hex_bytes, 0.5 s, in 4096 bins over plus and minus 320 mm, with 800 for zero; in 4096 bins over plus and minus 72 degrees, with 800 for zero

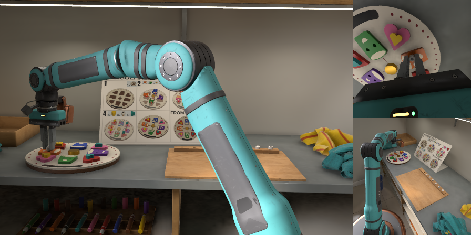R -424 354 1291, 0 100 0, -96 0 27, 15. Camera 404, 0 19 98, 100 -2 0

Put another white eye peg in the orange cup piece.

802800825800800800DF2
